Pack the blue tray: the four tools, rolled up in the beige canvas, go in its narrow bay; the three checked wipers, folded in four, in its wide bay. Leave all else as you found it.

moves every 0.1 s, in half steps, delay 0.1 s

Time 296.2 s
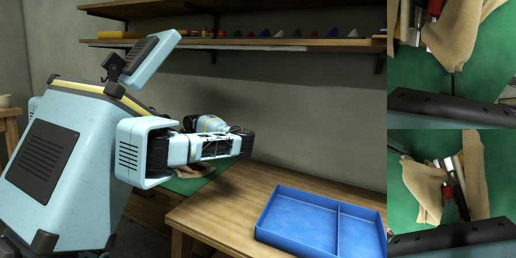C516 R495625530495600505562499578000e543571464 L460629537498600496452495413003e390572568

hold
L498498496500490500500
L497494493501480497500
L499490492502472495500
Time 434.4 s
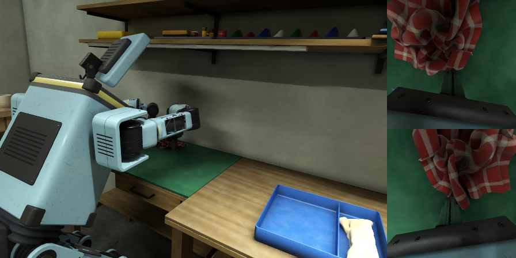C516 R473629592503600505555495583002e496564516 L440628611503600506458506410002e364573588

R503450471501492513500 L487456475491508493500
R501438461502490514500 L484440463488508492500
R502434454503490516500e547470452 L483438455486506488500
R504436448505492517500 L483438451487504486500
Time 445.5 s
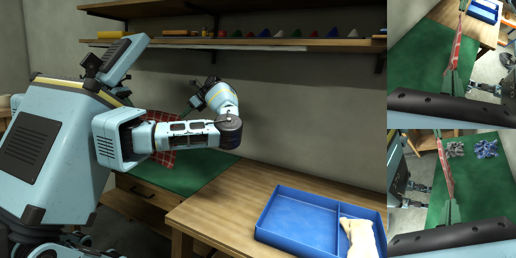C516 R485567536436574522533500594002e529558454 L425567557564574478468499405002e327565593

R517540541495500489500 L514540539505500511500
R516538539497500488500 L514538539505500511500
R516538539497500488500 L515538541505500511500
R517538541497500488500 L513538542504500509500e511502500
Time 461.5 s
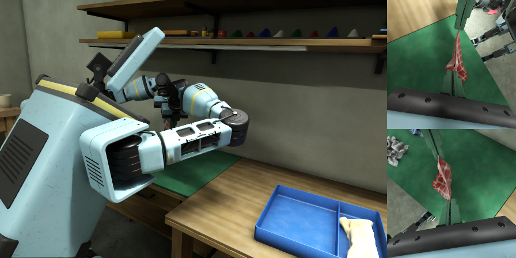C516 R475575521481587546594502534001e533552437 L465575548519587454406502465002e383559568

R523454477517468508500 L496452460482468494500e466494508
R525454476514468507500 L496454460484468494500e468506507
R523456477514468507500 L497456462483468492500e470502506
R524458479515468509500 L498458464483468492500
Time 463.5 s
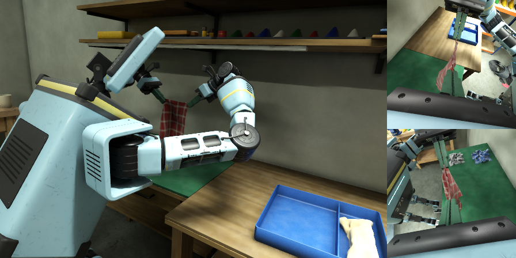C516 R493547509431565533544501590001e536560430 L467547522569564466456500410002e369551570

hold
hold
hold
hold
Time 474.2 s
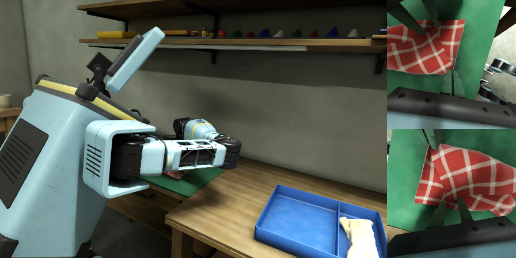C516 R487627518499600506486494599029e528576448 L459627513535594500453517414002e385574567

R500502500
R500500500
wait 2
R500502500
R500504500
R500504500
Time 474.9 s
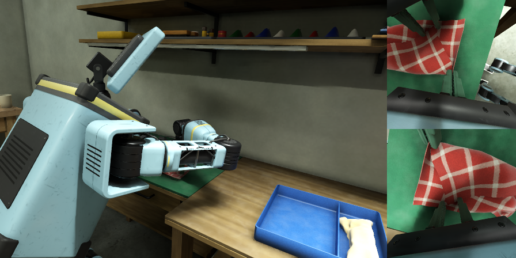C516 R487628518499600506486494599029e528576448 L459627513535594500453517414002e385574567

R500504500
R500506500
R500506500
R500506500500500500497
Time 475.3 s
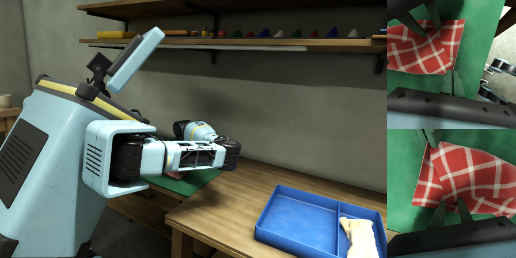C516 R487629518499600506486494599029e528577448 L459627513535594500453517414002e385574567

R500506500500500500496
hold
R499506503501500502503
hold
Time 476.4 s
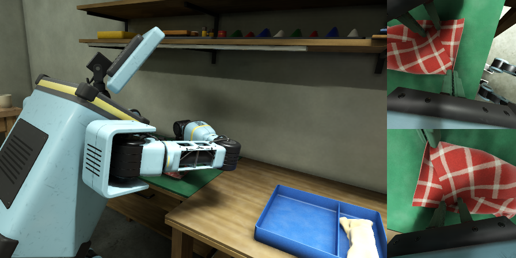C516 R487629518499600504486496599029e527577449 L459627513535594500453517414002e385574567

R501504497500500500492
R500504496
R501504493500500500490
R501504493500500500493
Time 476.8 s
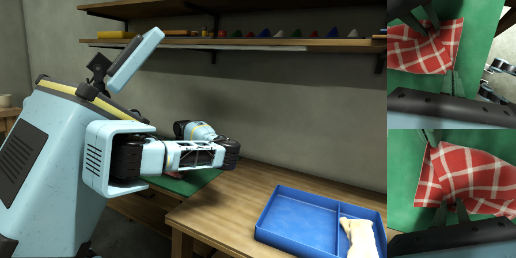C516 R488629517499600503486497599018e527577449 L459627513535594500453517414002e385574567

R501504491500500500491
R501504491
R501504493500500500495
R501504491
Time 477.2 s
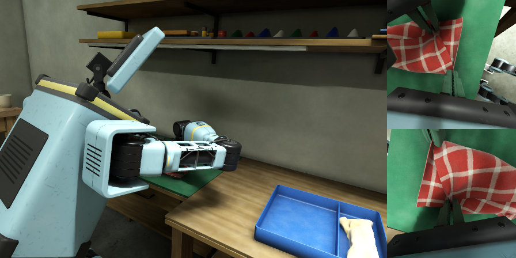C516 R488629516500600504486496599003e528577447 L459627513535594500453517414002e385574567

R501504493
hold
hold
hold
R500494496
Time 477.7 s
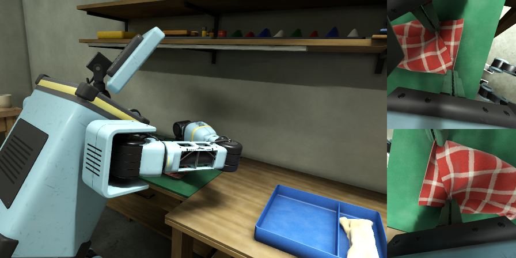C516 R488629515499600504486496599003e529577447 L459627513535594500453517414002e385574567

R500488489
R501486487
R500484489
R499484492
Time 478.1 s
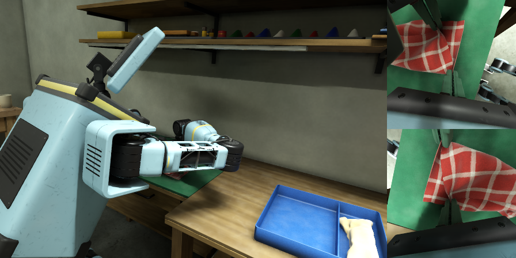C516 R488626513500600504486496599003e530576445 L459627513535594500453517414002e385574567

R499486492
R500492494
hold
hold
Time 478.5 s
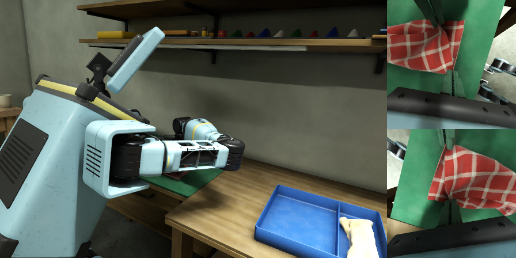C516 R488624511500600504486496599003e530575445 L459627513535594500453517414002e385574567

hold
hold
R502500499
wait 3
R499500492500512500500
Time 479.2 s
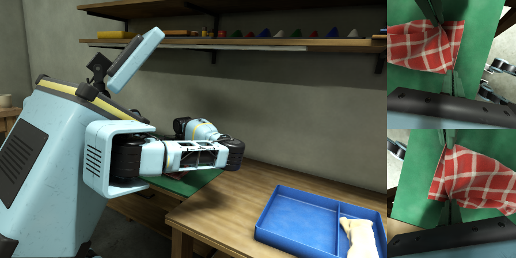C516 R488624511500600504486496599003e530575444 L459627513535594500453517414002e385574567

R496500486502524499500
R495500483502530499500
R494500481502530499500
R494500481502530499500
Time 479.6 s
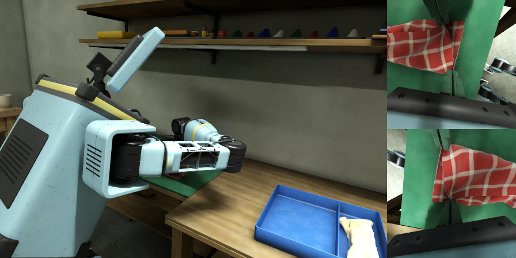C516 R487624508501600505507495600003e531576442 L459627513535594500453517414002e385574567

R494500481502532499500
R495502483502532499500
R496504484502530499500e505498491
R496510484503530501500
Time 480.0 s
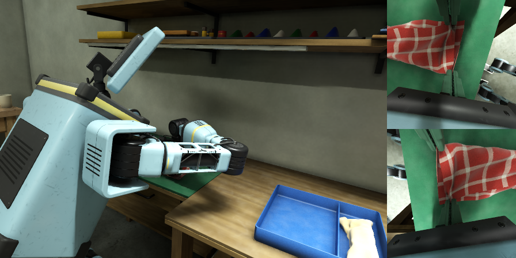C516 R486624504503600506530493595003e532576440 L459627513535594500453517414002e385574567

R496514484503528501500
R496514486503524501500 L500500500
R498514490503518501500
R498508494502510499500
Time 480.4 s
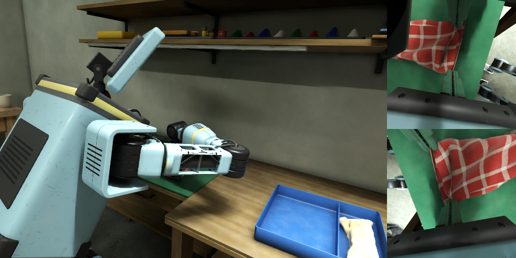C516 R485627501503600508547492588003e533578438 L459627513535594500453517414002e385574567

hold
hold
hold
R498500496500500500514
R496500491500500500526
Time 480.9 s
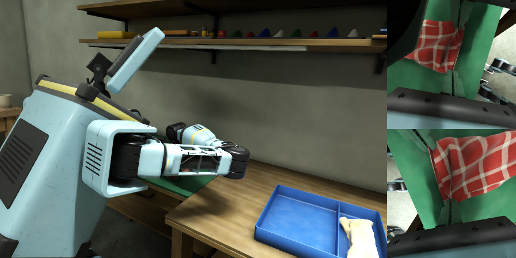C516 R485628501504600508549491587003e533578438 L459627513535594500453517414002e385574567

R493500488
R492500486
hold
hold
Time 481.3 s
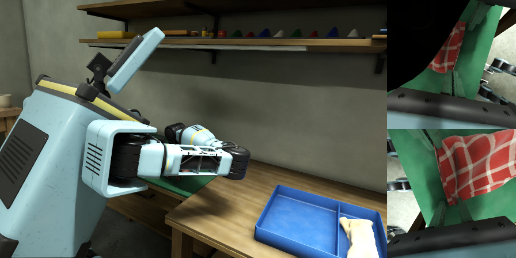C516 R483628498504600508549491587029e533579437 L459627513535594500453517414002e385574567

hold
R500504500
R502508504
R502508506
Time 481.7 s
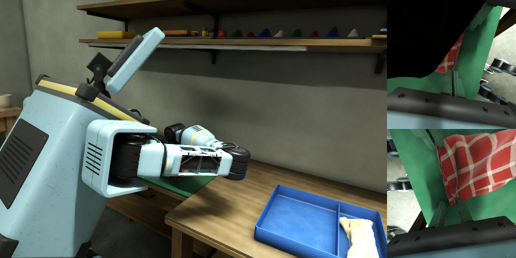C516 R484628498504600508549491587029e533579437 L459627513535594500453517414002e385574567

R501508502
R500508500
hold
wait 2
R500506500
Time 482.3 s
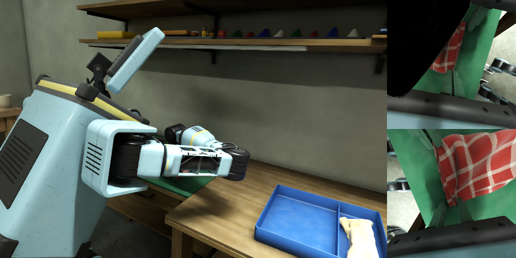C516 R484629499504600508549491587029e533579437 L459627513535594500453517414002e385574567

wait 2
R501506502500500500493
R502506504
R506506508502500499490
R506506508
R505506507500500500494
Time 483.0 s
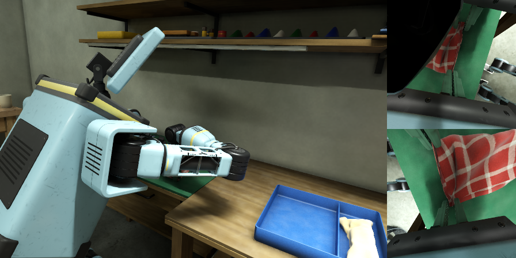C516 R484629499504600508548491587014e533580437 L459627513535594500453517414002e385574567

R505506507
R504506505500500500495
R506506508
hold
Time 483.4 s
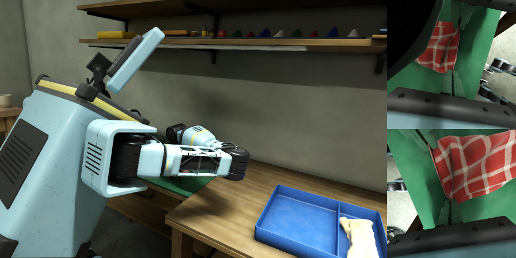C516 R485629500504600508548491587003e533579437 L459627513535594500453517414002e385574567

R504506505
hold
hold
hold
R504492505500500506500 L502488506497500503500
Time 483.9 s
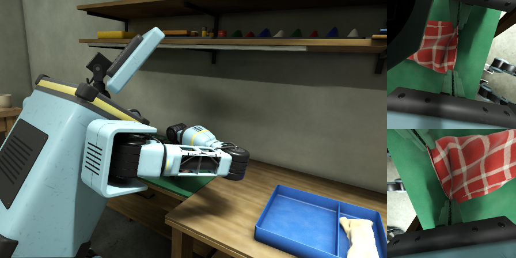C516 R485629501503600508548491587003e533579437 L459627513535594500453517414002e385574567

R508474508502500514500 L505474511492500508500
R508454509504500524500 L509460516488500514500
R507438510506500530500 L510448518485500517500
R512426512506500530500 L512432519484500509500
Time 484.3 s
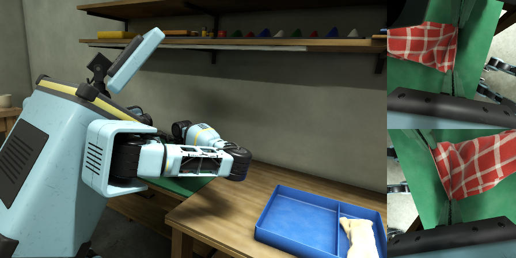C516 R486621503490599510549496587003e535578433 L460620516528596493452508413002e386569568

R513420516508498529500 L513424521486500497500
R513416521511498526500 L514420522486498488500e474472506
R515418520511498521500 L513420521489498483500e472472505
R517416519510500519500 L515416520490498481500
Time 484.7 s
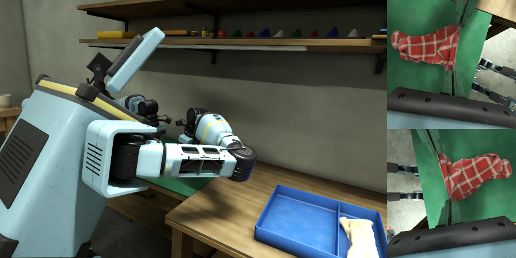C516 R489604506470594517548500588003e536574430 L464603520531593483452500412002e381563569

R517416519510500519500 L514418518490498481500
R516416517510498519500 L511418517489498479500
R514414513510498519500e503474497 L508414514489498479500
R509414507510500519500 L506414508490498481500
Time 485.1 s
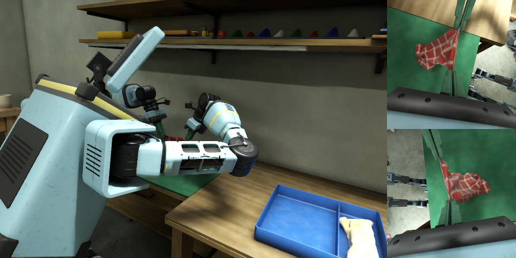C516 R492585510455586524547500588003e537569430 L466584524546586476453500412002e375560570

R510410502510500519500 L505412502490498481500e483476501
R507412497509498520500 L503412497490496481500e485476500
R504416494508498518500 L500416496490496482500e487478501
R504424494509498516500 L498424494493498483500e488480498
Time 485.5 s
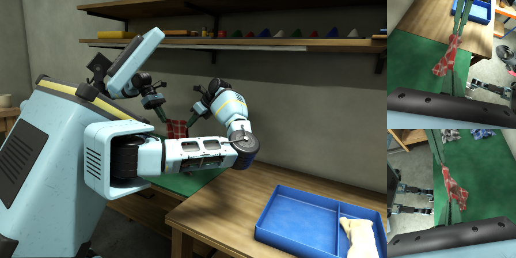C516 R493565511442576529546501589003e536564430 L468565523558576470455500411002e373555570

R504432494508498514500e499490498 L498432494494498485500e491484499
R505442496505498513500e498486505 L498442496493498488500e493484499
R505452496505498511500 L498452496493498490500e496492500
R505462496503500507500 L497464499496498491500e499494498
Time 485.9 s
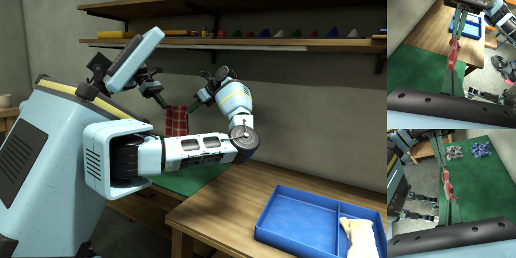C516 R493551510434568532544500590003e536561431 L468550522567567467456500410002e372552570

R506474498502500506500 L497476499498498494500e497494499
R504488498 L498488501e497494499
hold
hold
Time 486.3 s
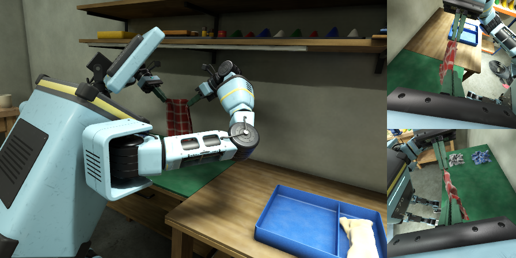C516 R493546509431564533543500590003e536560432 L468545521569564467456500410002e371551569

hold
hold
hold
hold
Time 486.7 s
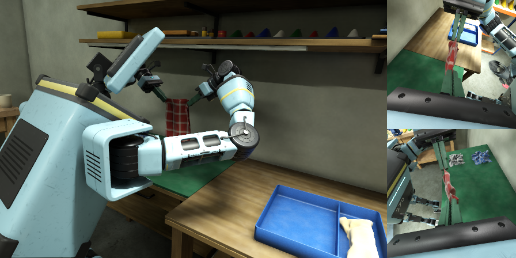C516 R493546509431564533543500590003e536560432 L468545521569564466456500410002e371551569

hold
hold
hold
hold
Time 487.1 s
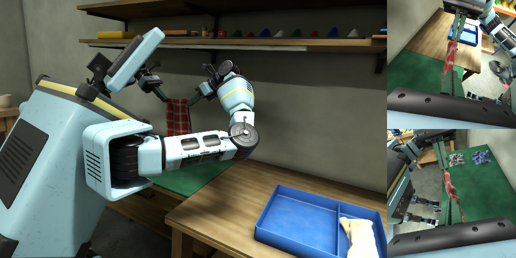C516 R493546509431564533543500590003e536560432 L468545521569564466456500410002e371551569

hold
hold
hold
hold
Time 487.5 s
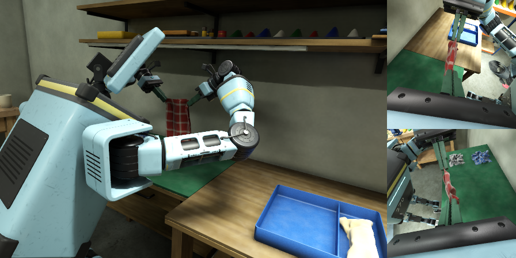C516 R493546509431564533543500590003e536560432 L468545521569564466456500410002e371551569

hold
hold
hold
hold
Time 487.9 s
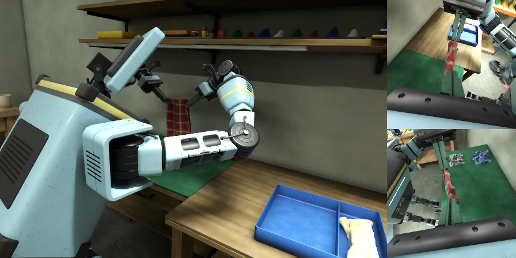C516 R493546509431564533543500590003e536560432 L468545521569564466456500410002e371551569

hold
hold
hold
hold
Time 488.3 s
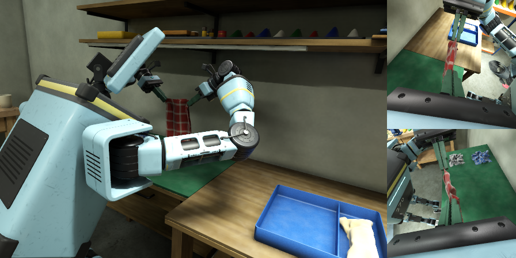C516 R493546509431564533543500590003e536560432 L468545521569564466456500410002e371551569

hold
hold
hold
hold
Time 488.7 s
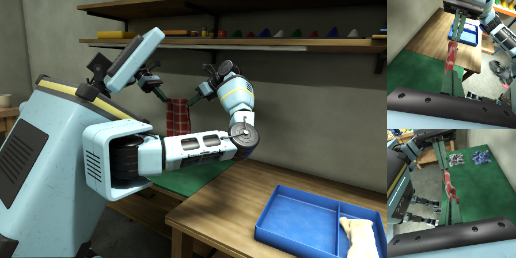C516 R493546509431564533543500590003e536560432 L468545521569564466456500410002e371551569

hold
hold
hold
hold
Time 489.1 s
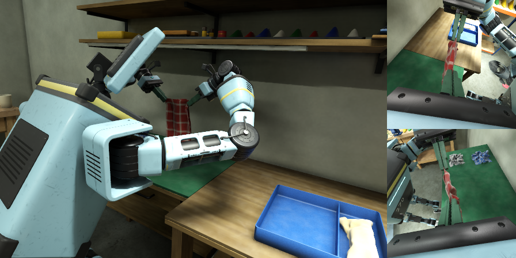C516 R493546509431564533543500590003e536560432 L468545521569564466456500410002e371551569

B499497500
B498492500
B496487499
B495484499
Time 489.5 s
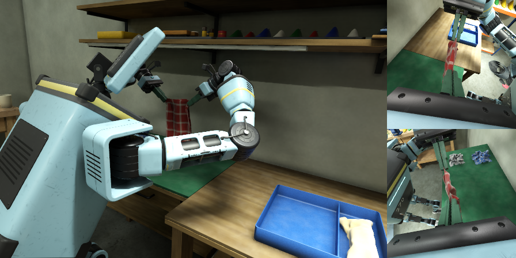C516 R494546508431564533543500590003e538560429 L469545520569564466456500410002e373551567

B494480499
B493476499
B492473499
B492470499
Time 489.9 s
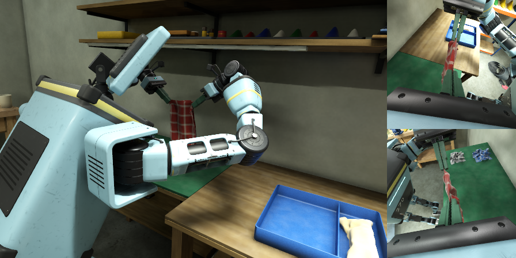C516 R499546499431564533544500590003e543560419 L475545511569564466456500410002e379551558

B491468498
B490466498
R506502498 B489464498
B489463499
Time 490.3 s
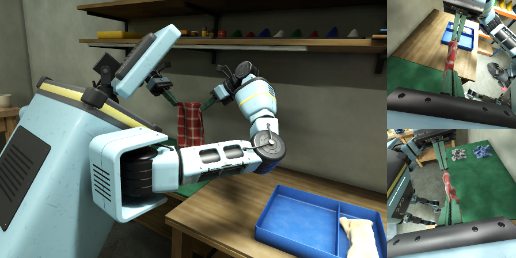C516 R508546485431564534544500590003e552560405 L483545498569564466455500410002e389551545

B489464499
B489464498
B490464498
B490465498
